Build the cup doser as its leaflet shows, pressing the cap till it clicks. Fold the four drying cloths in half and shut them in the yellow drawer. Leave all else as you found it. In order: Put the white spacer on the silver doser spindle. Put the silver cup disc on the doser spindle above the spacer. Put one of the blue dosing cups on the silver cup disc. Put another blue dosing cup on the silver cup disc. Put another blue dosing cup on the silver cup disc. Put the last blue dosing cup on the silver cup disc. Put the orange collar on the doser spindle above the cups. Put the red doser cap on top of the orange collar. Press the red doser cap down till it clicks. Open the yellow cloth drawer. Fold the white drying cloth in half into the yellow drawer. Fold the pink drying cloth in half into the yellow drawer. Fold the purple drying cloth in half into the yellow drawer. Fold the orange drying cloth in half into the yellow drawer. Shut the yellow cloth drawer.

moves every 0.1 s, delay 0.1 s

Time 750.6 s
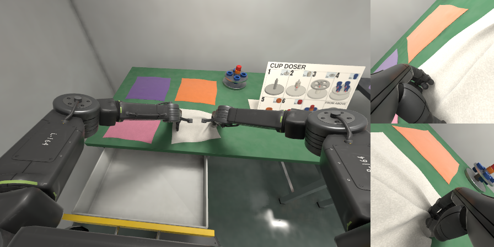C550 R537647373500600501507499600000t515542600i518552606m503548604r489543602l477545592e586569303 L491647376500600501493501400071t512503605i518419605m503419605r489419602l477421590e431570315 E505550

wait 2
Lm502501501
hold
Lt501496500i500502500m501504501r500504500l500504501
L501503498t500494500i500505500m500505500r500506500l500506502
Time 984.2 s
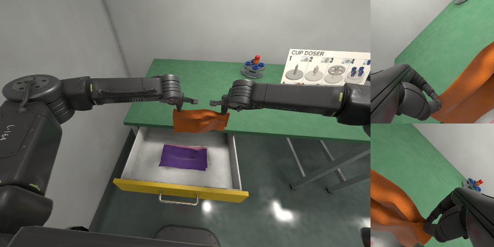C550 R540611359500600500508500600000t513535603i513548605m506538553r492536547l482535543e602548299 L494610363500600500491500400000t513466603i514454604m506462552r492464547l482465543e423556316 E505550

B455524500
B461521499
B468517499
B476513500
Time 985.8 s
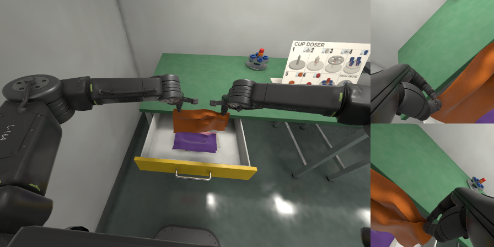C550 R540611359500600500508500600000t513535603i513548605m506538553r492536547l482535543e600548295 L494610363500600500491500400000t513466603i514454604m506462552r492464547l482465543e420556313 E505550

hold
hold
hold
hold
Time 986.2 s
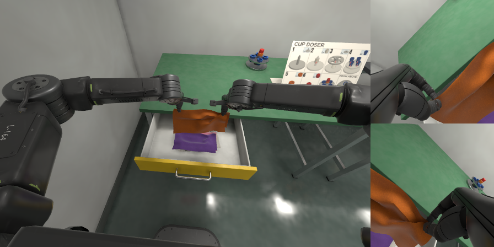C550 R540611359500600500508500600000t513535603i513548605m506538553r492536547l482535543e600548295 L494610363500600500491500400000t513466603i514454604m506462552r492464547l482465543e420556313 E505550

hold
hold
hold
hold
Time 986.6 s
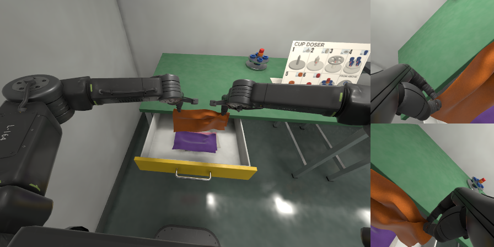C550 R540611359500600500508500600000t513535603i513548605m506538553r492536547l482535543e600548295 L494610363500600500491500400000t513466603i514454604m506462552r492464547l482465543e420556313 E505550

hold
hold
hold
hold
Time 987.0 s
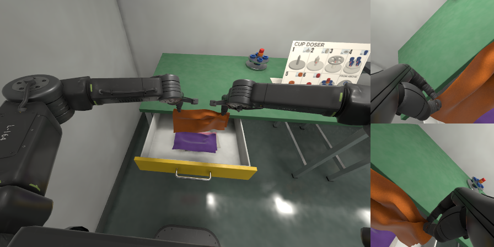C550 R540611359500600500508500600000t513535603i513548605m506538553r492536547l482535543e600548295 L494610363500600500491500400000t513466603i514454604m506462552r492464547l482465543e420556313 E505550

hold
hold
hold
hold
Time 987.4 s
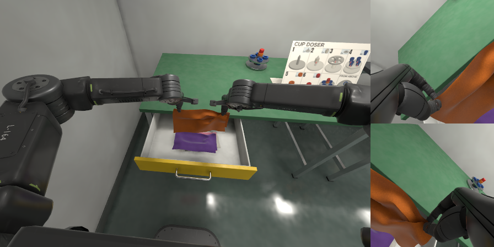C550 R540611359500600500508500600000t513535603i513548605m506538553r492536547l482535543e600548295 L494610363500600500491500400000t513466603i514454604m506462552r492464547l482465543e420556313 E505550

hold
hold
hold
hold
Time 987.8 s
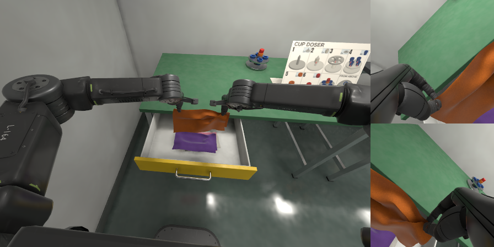C550 R540611359500600500508500600000t513535603i513548605m506538553r492536547l482535543e600548295 L494610363500600500491500400000t513466603i514454604m506462552r492464547l482465543e420556313 E505550

hold
hold
hold
hold
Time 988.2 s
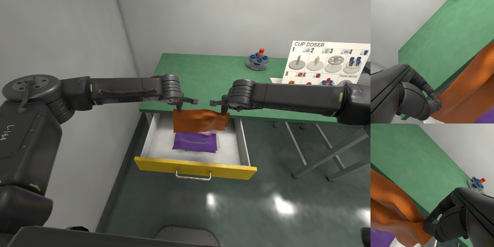C550 R540611359500600500508500600000t513535603i513548605m506538553r492536547l482535543e600548295 L494610363500600500491500400000t513466603i514454604m506462552r492464547l482465543e420556313 E505550

hold
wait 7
R499500502 L500500502
R499502506 L499502505
R499504511 L499504510
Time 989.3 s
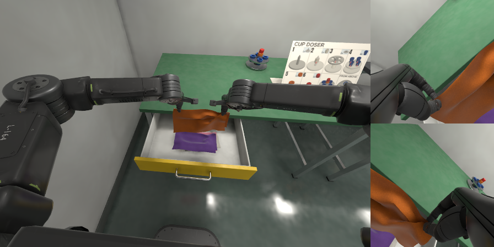C550 R540611360500600500508500600000t513535603i513548605m506538553r492536547l482535543e600548295 L494610364500600500491500400000t513466603i514454604m506462552r492464547l482465543e420556313 E505550

R499505514 L498506513
R499507517 L498507516
R498509519 L499509518
R499511519 L499510519
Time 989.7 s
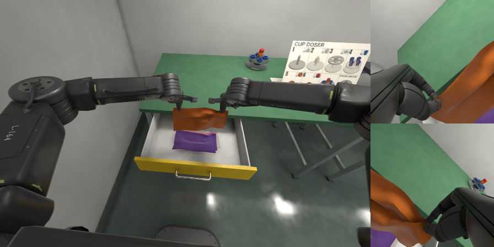C550 R539613365500600500508500600000t513535603i513548605m506538553r492536547l482535543e598549297 L493613368500600499491499400000t513466603i514454604m506462552r492464547l482465543e422557314 E505550

R499511519 L499511518501499500500
R499512518 L499512517
R499512517 L500512516
R500513516 L500513516
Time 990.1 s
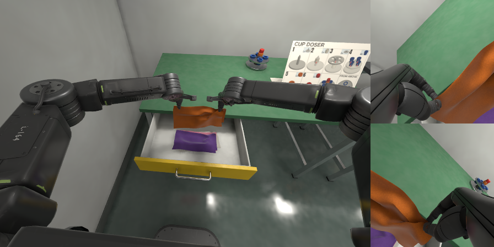C550 R539617371500600500508500600000t513535603i513548605m506538553r492536547l482535543e594552300 L493617375500600500492500400000t513466603i514454604m506462552r492464547l482465543e424559314 E505550

R501514516 L499514516
R501516515 L500515515
R501517515 L500515514
R501518514 L501516513e513507502
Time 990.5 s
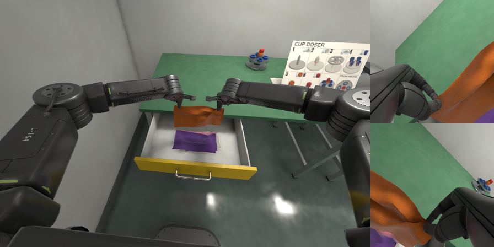C550 R539622377500600500508500600000t513535603i513548605m506538553r492536547l482535543e590555302 L493622380500600500492500400000t513466603i514454604m506462552r492464547l482465543e428562315 E505550

R501519513 L502517513
R501519511 L501518512
R501520509 L502519511
R501521508 L501520509
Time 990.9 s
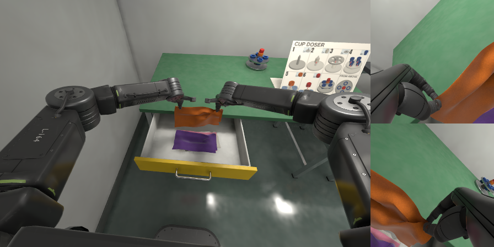C550 R539628381500600500508500600000t513535603i513548605m506538553r492536547l482535543e586559304 L493627384500600500492500400000t513466603i514454604m506462552r492464547l482465543e432565316 E505550

R501522506 L501520506
R501522505 L500520505
R500522503 L500521504
R500522502 L500521503
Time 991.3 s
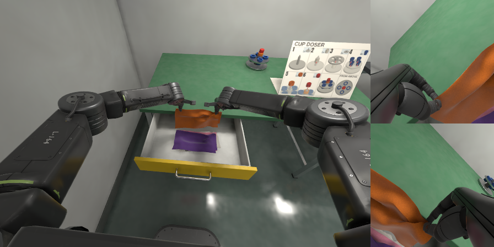C550 R540636384500600500508500600000t513535603i513548605m506538553r492536547l482535543e582564305 L494635387500600500492500400000t513466603i514454604m506462552r492464547l482465543e436569316 E505550

R500523500 L500522502
R500522497 L500523499
R500520493 L499522496
R499515486 L499519492e504509498
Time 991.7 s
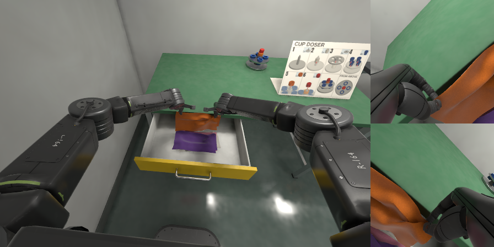C550 R540643385500600500508500600000t513535603i513548605m506538553r492536547l482535543e579568305 L494641388500600500492500400000t513466603i514454604m506462552r492464547l482465543e439573315 E505550

R498511480 L498514487e498505498
R498510478 L498511482
R498511480 L498508479
R498515484 L498511481
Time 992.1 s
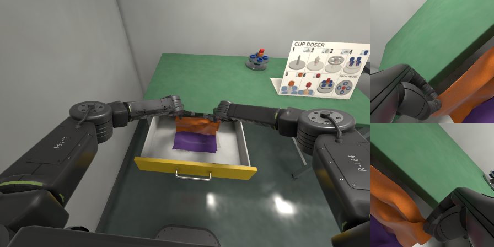C550 R539648380500600500508500600000t513535603i513548605m506538553r492536547l482535543e581570303 L493647385500600500492500400000t513466603i514454604m506462552r492464547l482465543e438576314 E505550

R498519486 L498515485
R499520487 L498519489
R499518486 L499520489
R499516483 L499519488
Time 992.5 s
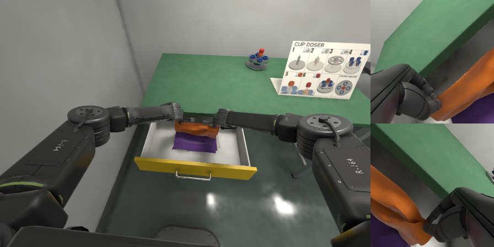C550 R539654375500600500508500600000t513535603i513548605m506538553r492536547l482535543e583573302 L493652380500600500492500400000t513466603i514454604m506462552r492464547l482465543e436578313 E505550

R498515481 L499518486
R498514480 L499517485
R498514479 L499516484
R498514479 L498516483e498507497
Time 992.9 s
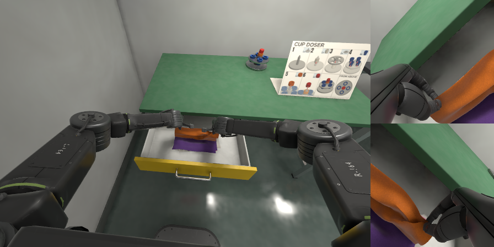C550 R538660369500600500508500600000t513535603i513548605m506538553r492536547l482535543e584577301 L493659376500600500492500400000t513466603i514454604m506462552r492464547l482465543e435582312 E505550

R498514479 L498515483
R498514480 L498516482
R498514480 L498515482
R498514480 L498515482
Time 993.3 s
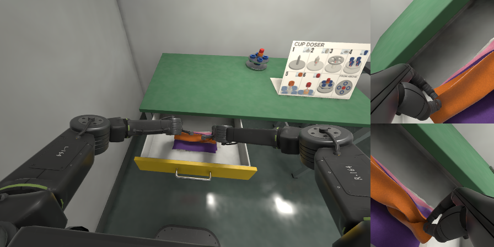C550 R538665363500600500508500600000t513535603i513548605m506538553r492536547l482535543e586579299 L492664370500600500492500400000t513466603i514454604m506462552r492464547l482465543e434584311 E505550

R499514480 L498514482
R499513480 L498515481
R498513480 L499514482
R498512481 L499513482
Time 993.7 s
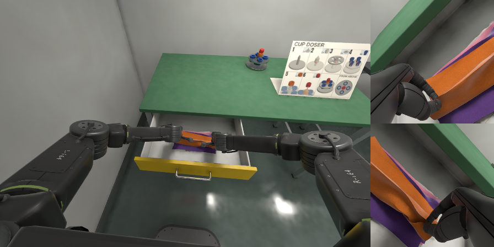C550 R538669356500600500508500600000t513535603i513548605m506538553r492536547l482535543e587582297 L492669365500600500492500400000t513466603i514454604m506462552r492464547l482465543e432588309 E505550

R498511483 L499511484
R499509486 L498509486
R499506489 L498507489
R499504493 L499504493
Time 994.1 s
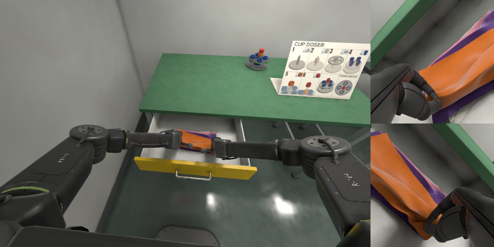C550 R537673352500600500508500600000t513535603i513548605m506538553r492536547l482535543e588585295 L492673360500600500492500400000t513466603i514454604m506462552r492464547l482465543e431591307 E505550

hold
L500500498
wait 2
R500496501 L500496501
R500492503 L500493502
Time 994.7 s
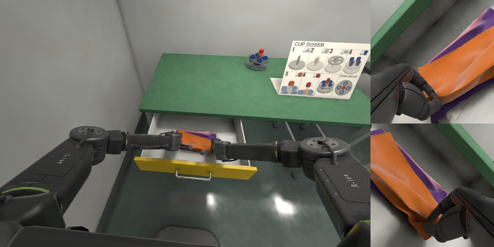C550 R537674350500600500508500600000t513535603i513548605m506538553r492536547l482535543e588586294 L491674359500600500492500400000t513466603i514454604m506462552r492464547l482465543e431591306 E505550

R501488507 L500488505e500491505
R501484510 L501485507
R502481513 L501481510
R502479515 L501480512
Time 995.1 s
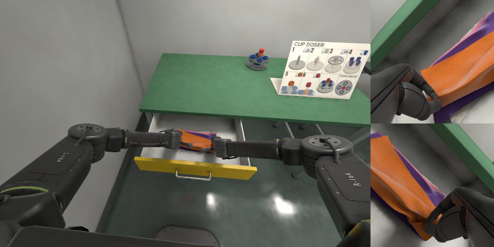C550 R537671352500600500508500600000t513535603i513548605m506538553r492536547l482535543e589584295 L491671361500600500492500400000t513466603i514454604m506462552r492464547l482465543e430589307 E505550

R502478516 L501478513
R501478517 L501478513
R501478517 L501478514
R501478518 L501479514
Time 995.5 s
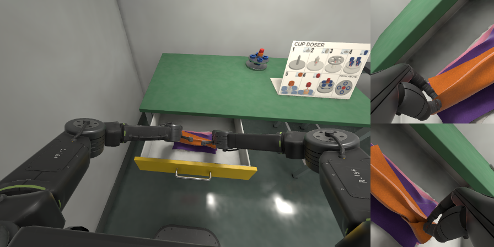C550 R538664357500600500508500600000t513535603i513548605m506538553r492536547l482535543e589580297 L492664365500600500492500400000t513466603i514454604m506462552r492464547l482465543e430585309 E505550

R501479518 L501479515
R502479519 L501479516e505486507
R502480519 L501480516
R502480520 L502480517
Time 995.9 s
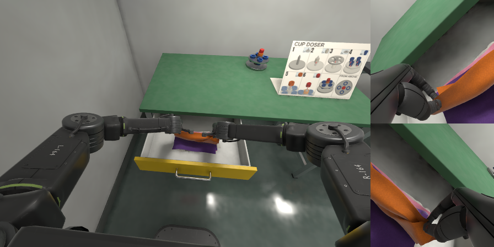C550 R538657364500600500508500600000t513535603i513548605m506538553r492536547l482535543e588576299 L492658370500600500492500400000t513466603i514454604m506462552r492464547l482465543e431582311 E505550

R501482520 L502482517
R501482521 L502482518
R502484522 L501484518
R502485523 L502485519
